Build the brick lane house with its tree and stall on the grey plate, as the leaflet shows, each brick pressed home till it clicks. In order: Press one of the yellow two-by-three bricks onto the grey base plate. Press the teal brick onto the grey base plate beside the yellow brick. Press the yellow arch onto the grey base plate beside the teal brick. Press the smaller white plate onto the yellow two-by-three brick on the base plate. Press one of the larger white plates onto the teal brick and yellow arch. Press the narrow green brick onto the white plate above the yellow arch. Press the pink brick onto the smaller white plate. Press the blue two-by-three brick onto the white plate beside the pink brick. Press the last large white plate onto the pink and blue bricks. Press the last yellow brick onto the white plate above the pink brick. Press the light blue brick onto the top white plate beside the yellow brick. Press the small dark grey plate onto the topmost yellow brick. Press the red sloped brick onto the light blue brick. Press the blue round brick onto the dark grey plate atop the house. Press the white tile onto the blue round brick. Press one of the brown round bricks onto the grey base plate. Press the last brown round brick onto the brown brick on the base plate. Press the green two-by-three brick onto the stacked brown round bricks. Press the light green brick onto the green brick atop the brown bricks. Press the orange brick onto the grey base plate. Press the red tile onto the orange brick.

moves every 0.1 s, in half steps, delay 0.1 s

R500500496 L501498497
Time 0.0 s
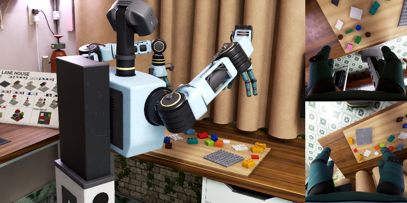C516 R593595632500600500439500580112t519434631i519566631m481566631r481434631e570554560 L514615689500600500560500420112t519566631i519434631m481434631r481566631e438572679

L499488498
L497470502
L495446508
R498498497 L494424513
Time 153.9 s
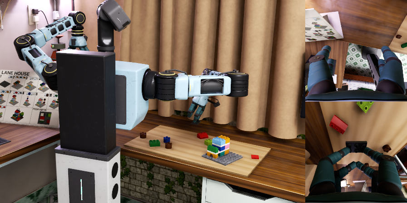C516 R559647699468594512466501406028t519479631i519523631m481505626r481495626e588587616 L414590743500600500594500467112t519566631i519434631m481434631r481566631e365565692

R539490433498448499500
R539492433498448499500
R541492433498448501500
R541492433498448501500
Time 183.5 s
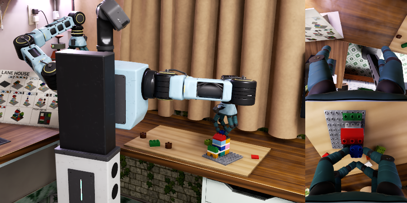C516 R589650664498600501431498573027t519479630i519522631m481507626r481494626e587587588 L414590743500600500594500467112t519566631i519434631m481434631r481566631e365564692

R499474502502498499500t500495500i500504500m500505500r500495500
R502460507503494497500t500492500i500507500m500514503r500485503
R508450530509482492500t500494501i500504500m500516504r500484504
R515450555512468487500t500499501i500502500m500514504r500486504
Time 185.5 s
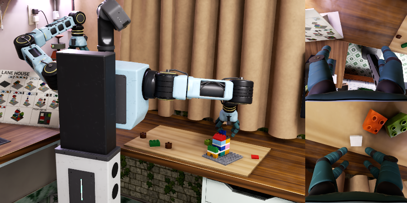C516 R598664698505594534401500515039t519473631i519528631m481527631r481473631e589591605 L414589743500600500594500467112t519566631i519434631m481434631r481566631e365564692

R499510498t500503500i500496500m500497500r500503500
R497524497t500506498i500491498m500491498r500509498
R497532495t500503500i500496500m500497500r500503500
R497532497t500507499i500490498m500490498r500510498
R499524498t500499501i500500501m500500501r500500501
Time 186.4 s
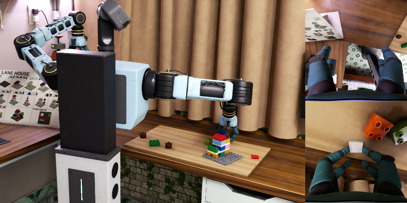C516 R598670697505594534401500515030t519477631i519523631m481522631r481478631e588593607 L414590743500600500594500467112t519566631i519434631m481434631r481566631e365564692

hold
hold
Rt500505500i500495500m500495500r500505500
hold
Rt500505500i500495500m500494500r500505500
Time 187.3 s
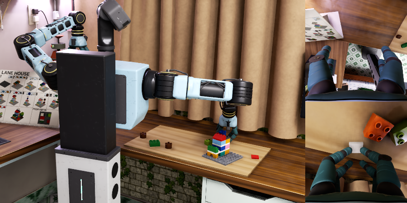C516 R598670697505594534401500515014t519485631i519515631m481514631r481486631e588593607 L414589743500600500594500467112t519566631i519434631m481434631r481566631e365564692

Rt500505500i500498500m500495500r500505500
Rt500501500i500500499m500495500r500505500
Ri500499499m500495500r500505500
Rm500495500r500505500
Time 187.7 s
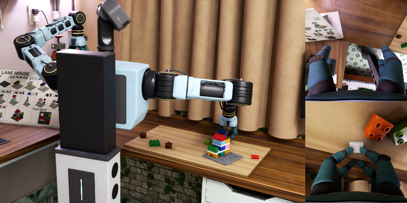C516 R598670697505594534401500515014t519486632i519516631m481509631r481491631e588593607 L414590743500600500594500467112t519566631i519434631m481434631r481566631e365564692

Rt500502499m500499499r500501499
Rt500511495i500485494m500487493r500513493
Rt500520490i500472486m500475484r500524484
Rt500526486i500464478m500468477r500531478
Rm500470478
R498498499
R498496499
R498492499
R501488498t500520490i500471484m500477485r500523486
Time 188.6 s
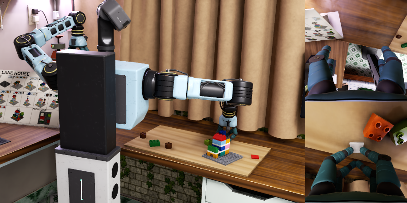C516 R598670697505594534401500515013t519487631i519516631m481505630r481495629e588592607 L414590743500600500594500467112t519566631i519434631m481434631r481566631e365564692

R501484498t500514494i500479491m500485492r500515492
R501482498t500513495i500481492m500487493r500513494
R499484498
hold
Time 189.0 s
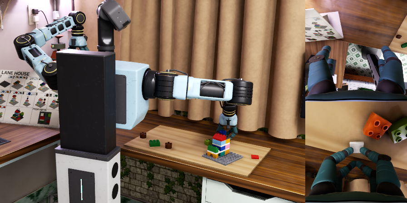C516 R598668697505594534401500515013t519487631i519516632m481505630r481494630e589592606 L414589743500600500594500467112t519566631i519434631m481434631r481566631e365564692

hold
hold
hold
R499488498
R499474498500498500500
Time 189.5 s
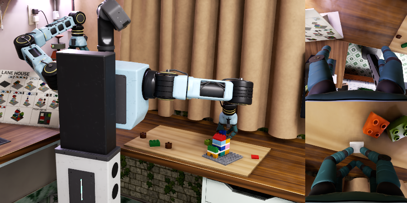C516 R598667697505594534401500515013t519487631i519516632m481505630r481494630e589592606 L414590743500600500594500467112t519566631i519434631m481434631r481566631e365564692

R496454493500494500500
R494440486500490500500
R489428476500482500500
R484422464500474500500t500515494i500477490m500483491r500517491
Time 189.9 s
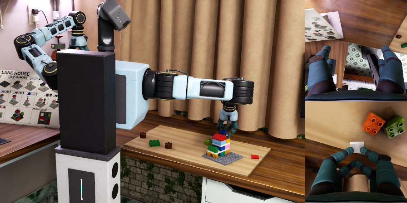C516 R597660696504594534401500511013t519487631i519516632m481505630r481494630e589590602 L414590743500600500594500467112t519566631i519434631m481434631r481566631e365564692

R479424454500464500500t500517492i500474487m500480488r500520488
R475430444500458500500t500520491i500471485m500477486r500523486
R473438439499452502500t500522489i500468482m500474483r500526483
R472446435499450502500t500524487i500465479m500471480r500529480
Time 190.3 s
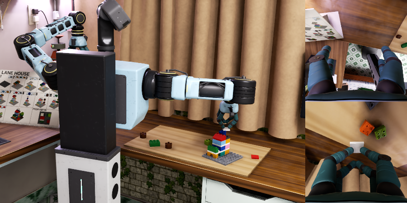C516 R594647688497594534400500490013t519487631i519517632m481505630r481495630e588587593 L414590743500600500594500467112t519566631i519434631m481434631r481566631e365564692

R470454434499448502500t500525486i500463477m500470478r500530478
R470460432499446502500
R469468430498446501500r500530479
R469472430500446500500
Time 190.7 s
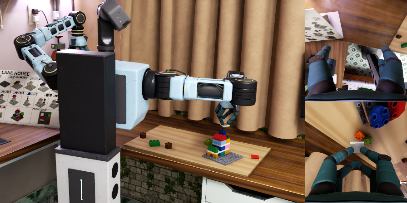C516 R589641678487594532407500463013t519487631i519517632m481505630r481495630e586586584 L414590743500600500594500467112t519566631i519434631m481434631r481566631e365564692

R470480434500448500500
R473488439499452502500e486504462
R477496447498458501500
R480506456498466501500
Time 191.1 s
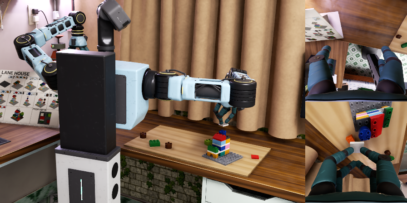C516 R585638669481594528418501442013t519487631i519517632m481505630r481495630e583586577 L414590743500600500594500467112t519566631i519434631m481434631r481566631e365565692

R487514469499476502500
R489522480t500522488i500466480m500473481r500527482
R495520490t500517493i500474488m500481489r500519489
Rt500512495i500481492m500487493r500513493
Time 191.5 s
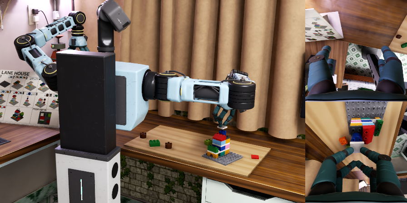C516 R583641664476594525426500432013t519487631i519517632m481505630r481495630e582586575 L414589743500600500594500467112t519566631i519434631m481434631r481566631e366565692

hold
hold
hold
hold
hold
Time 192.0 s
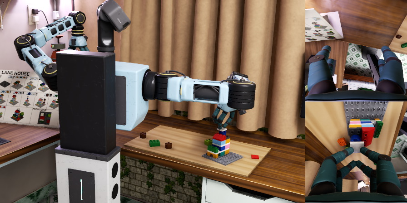C516 R583642664476594525426499432013t519487631i519517632m481505630r481494630e582586575 L414590743500600500594500467112t519566631i519434631m481434631r481566631e366565692

hold
R502500501500498500500
R504500501
R504502501
R502502501
R500504500
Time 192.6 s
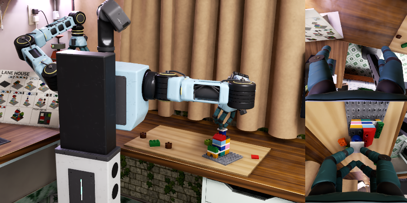C516 R584642665476594525427499432013t519487631i519517632m481505630r481494630e583586576 L414590743500600500594500467112t519566631i519434631m481434631r481566631e366565692

R500504500
R499508498
R499508498
R499510498
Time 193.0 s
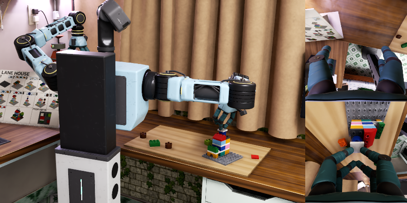C516 R584643665476594525427499432013t519487631i519517632m481505630r481494630e583586576 L414590743500600500594500467112t519566631i519434631m481434631r481566631e365565692

R499508498
Rt500515494i500477490m500483491r500517491
Rt500517492i500474487m500480488r500520488
Rt500519491i500470485m500477486r500523486
Rt500521489i500467482m500474483r500526483
Rt500523487i500464479m500471480r500529480 L501498498
Rt500524486i500463477m500470478r500530479
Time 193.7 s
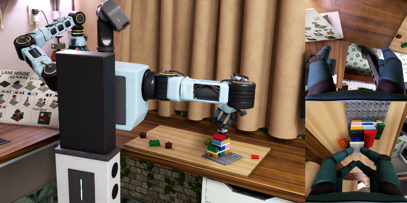C516 R584643665476594525427500432013t519487631i519517632m481505630r481495630e583586576 L414590743500600500594500467112t519566631i519434631m481434631r481566631e366565692

hold
R498500499t500524487
R498496499
R498494499
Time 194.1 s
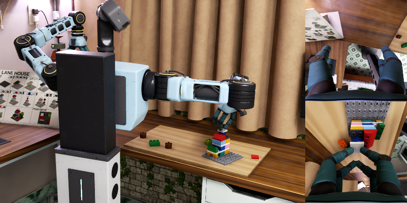C516 R584643665476594525427499432013t519488631i519517632m481505630r481495630e583586576 L414590743500600500594500467112t519566631i519434631m481434631r481566631e366565692

R498496499
R498498499t500519491i500470484m500477485r500523486
R498502499t500513495i500479490m500485492r500515492
R499506498t500512495i500480491m500487493r500513493
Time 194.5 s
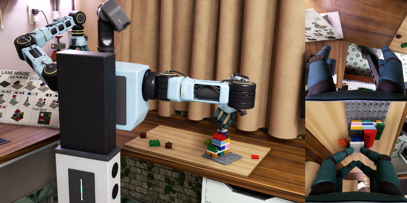C516 R584643665476594525427499432013t519487631i519517632m481505630r481495630e583586576 L414589743500600500594500467112t519566631i519434631m481434631r481566631e366565692

R499508498
Rt500513495i500479491m500485492r500515492
Rt500516493i500475488m500481489r500518489
Rt500518492i500472486m500478487r500522487
Rt500520490i500469483m500475484r500524484
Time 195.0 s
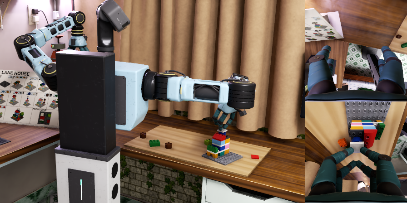C516 R584644665476594525427500432013t519487631i519517632m481505630r481495629e583586576 L414590743500600500594500467112t519566631i519434631m481434631r481566631e366565692

Rt500522489i500466480m500473481r500527482
Rt500524487i500463477m500470478r500530479
R501506498
R500500500
R498496499499502502500
R498494499
R498496499
R499498498t500519491i500470484m500477485r500523486
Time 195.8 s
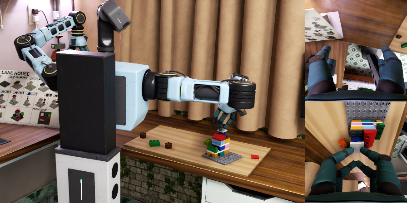C516 R584643665476594525426499432013t519488631i519517632m481505630r481495629e583586576 L414589743500600500594500467112t519566631i519434631m481434631r481566631e366565692

R499502498t500513495i500478491m500485492r500515493
R499506498t500512495i500480491m500487493r500513493
R498508499
Rt500513495i500478491m500485492r500515492
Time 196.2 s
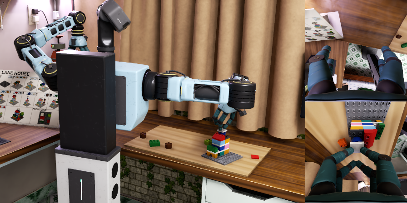C516 R584644665476594525426499432013t519488631i519517632m481505630r481494630e583586576 L414589743500600500594500467112t519566631i519434631m481434631r481566631e366565692

Rt500515493i500475488m500481489r500519489
Rt500518492i500472486m500478487r500522487
Rt500520490i500469483m500475484r500525484
Rt500522488i500466480m500473481r500527481
Rt500524487i500463477m500470478r500530478
hold
R498500499r500529479
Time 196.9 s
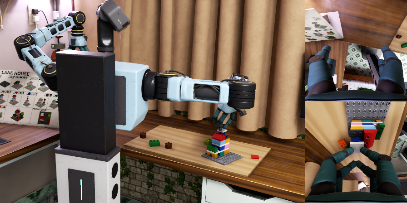C516 R584644665476594524426499432013t519488631i519517632m481505630r481495629e583586576 L414589743500600500594500467112t519566631i519434631m481434631r481566631e366565692

R498494499
R498494499502502501500
Rt500522489i500466480m500473482r500527482
R499498498t500516493i500474487m500481489r500519489
R499504498500500500500t500512495i500480491m500487493r500513493
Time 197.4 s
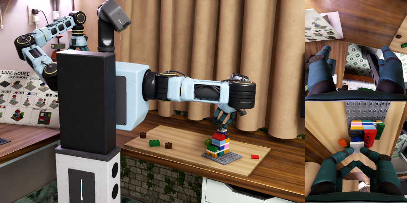C516 R584643665476594525426499433013t519488631i519517632m481505630r481495630e583586576 L414589743500600500594500467112t519566631i519434631m481434631r481566631e366565692

R498512499
R498518501498500501500
R498524501497500503500t500513495i500478491m500485492r500515492
R498528501t500515493i500475488m500481489r500518489
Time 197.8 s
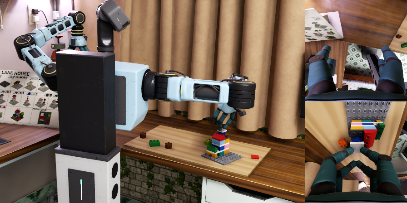C516 R583644665476594525426499433013t519488631i519517632m481505630r481495630e583586577 L414589743500600500594500467112t519566631i519434631m481434631r481566631e366565692

R498524501t500518492i500472486m500478487r500521487
Rt500520490i500468483m500475484r500524484
Rt500522489i500465481m500472481r500527482
R498524499499500504500t500524487i500463478m500470478r500529479
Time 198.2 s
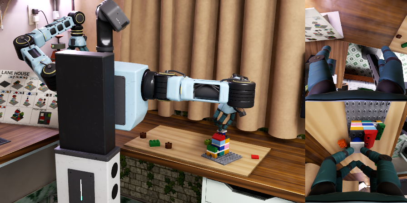C516 R583644665476594524426498433013t519488630i519517631m481505630r481495629e584586577 L413590743500600500594500467112t519566631i519434631m481434631r481566631e366565692

hold
hold
hold
R499512498502500501500t500521490i500466481m500474482r500526483
R499500498504500499500t500507496i500482492m500492494r500508494
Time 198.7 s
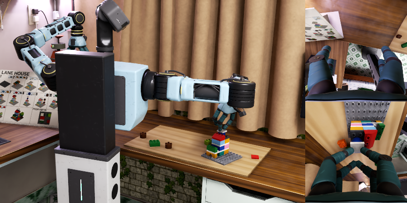C516 R583644665476594523426497433013t519488630i519517631m481505630r481495629e584586578 L413590743500600500594500467112t519566631i519434631m481434631r481566631e366565692

R499496498t500491501i500502499m500514501r500486501
R498492499t500485501i500510500m500522502r500478502
R493480508t500484501i500513500m500521502
R483472522504500501500
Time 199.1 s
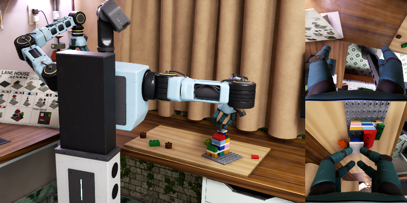C516 R583644666476594524426498433027t519478631i519521631m481518631r481482631e583586577 L414589743500600500594500467112t519566631i519434631m481434631r481566631e366565692

R461472553504498501500t500497500i500505500r500494500
R437482583506498502500i500501500
R408494604505498504500e526504592
R384504607506500506500t500501500e526504598
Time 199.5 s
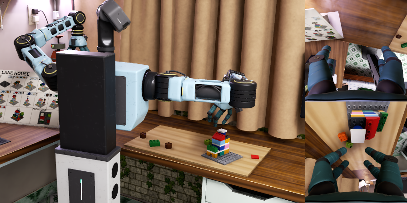C516 R575641676475593526426499432040t519472631i519528631m481528631r481473631e586587585 L414589743500600500594500467112t519566631i519434631m481434631r481566631e366565692

R360514587508500507500e519502587
R343524561510500507500e511504572
R335534521510500507500e506506550 Le501506502
R335544487510498507500
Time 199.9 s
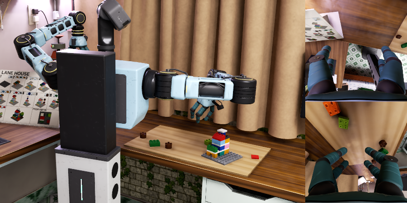C516 R556643688473592529426499432040t519472631i519528631m481528631r481472631e589587598 L414589743500600500594500467112t519566631i519434631m481434631r481566631e365564692

R345552459510498507500
R363558443508498507500
R390564441
R419568450505500506500
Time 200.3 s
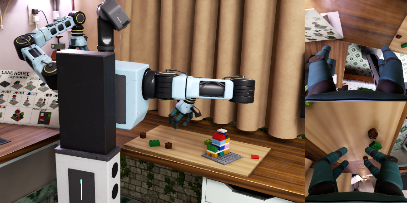C516 R531653682470589534427501432039t519472631i519528631m481528631r481472631e589590600 L414589743500600500594500467112t519566631i519434631m481434631r481566631e365565692

R450564466
R475556480
R489538488
hold
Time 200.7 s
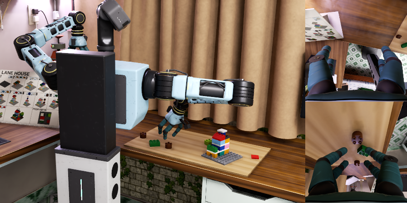C516 R525661678468588535427500432039t519472631i519528631m481528631r481472631e588592601 L414589743500600500594500467112t519566631i519434631m481434631r481566631e365565692

hold
hold
hold
R498512499
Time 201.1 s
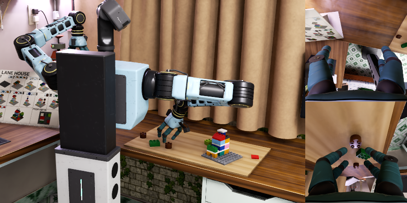C516 R525663678468588535427500432039t519472631i519528631m481528631r481472631e588593601 L414589743500600500594500467112t519566631i519434631m481434631r481566631e365565692

R498522499
R498528499
R500528500
R500522500
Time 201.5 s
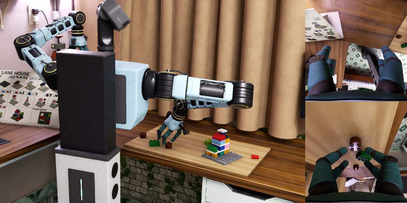C516 R525666678468588535427500432039t519472631i519528631m481528631r481472631e588594603 L414589743500600500594500467112t519566631i519434631m481434631r481566631e365565692

R501516498
hold
hold
hold
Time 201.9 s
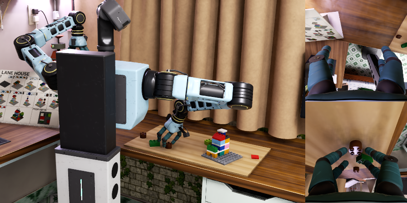C516 R525669678468588535427500432039t519472631i519528631m481528631r481472631e588595603 L414589743500600500594500467112t519566631i519434631m481434631r481566631e365565692

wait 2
Rt500506500i500495500m500494500r500506500
Rt500512500i500489500m500488500r500512500
Rt500512500i500489500m500488500r500512500
Rt500502500i500493500m500495500r500505500
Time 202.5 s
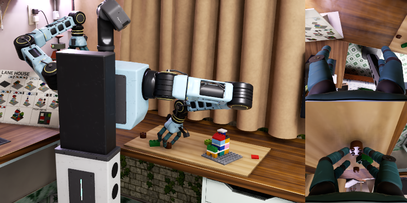C516 R525669678468588535427500432028t519480632i519523632m481519631r481481631e588595603 L414589743500600500594500467112t519566631i519434631m481434631r481566631e365565692

Rt500498500i500501500m500495500r500505500
Rt500511496i500485495m500488495r500512495
Rt500522492i500472488m500475488r500525488
Rt500527487i500463480m500469480r500531480
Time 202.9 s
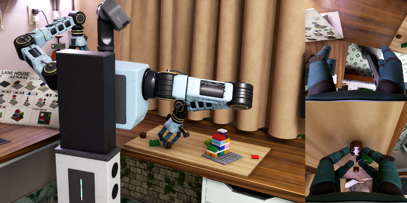C516 R525669678468588535427500432026t519481631i519523631m481507627r481493627e588595603 L414589743500600500594500467112t519566631i519434631m481434631r481566631e365565692

R499498498t500525488i500462480m500478485r500522485
R499482498t500525488i500461479m500478486r500522486
R502460501
R513428504
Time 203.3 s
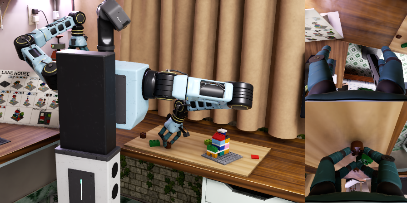C516 R525667678468588534427500432025t519482630i519523631m481505626r481495626e588594603 L414589743500600500594500467112t519566631i519434631m481434631r481566631e365565692

R531404509
R558390516
R585386522
R610392523
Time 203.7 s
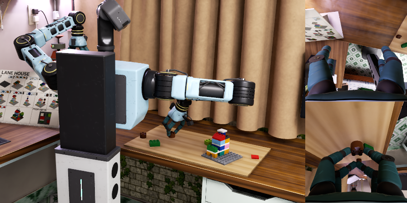C516 R532651680469588535426501432025t519482630i519523631m481505627r481495627e588589596 L414589743500600500594500467112t519566631i519434631m481434631r481566631e365565692

R630404521499500502500
R642418508
R650430496
R654444474
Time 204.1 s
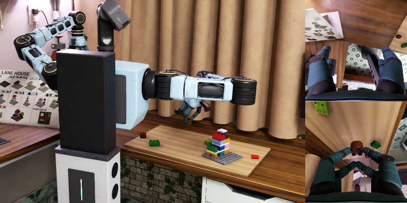C516 R553638682468588534426500432025t519482630i519523631m481505627r481495627e587586589 L414590743500600500594500467112t519566631i519434631m481434631r481566631e365565692

R654458455500502500500
R649474430e478502435 Le500500500
R640488411
R627504392
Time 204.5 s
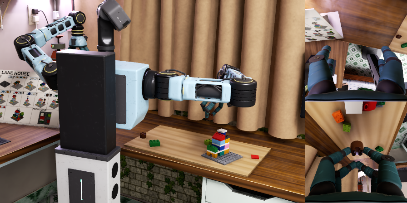C516 R576632674468588535426500433025t519482630i519523631m481505627r481495627e584586579 L414589743500600500594500467112t519566631i519434631m481434631r481566631e365565692

R612522380
R594548376
R577574384
R552600413e474506461 Le502498501
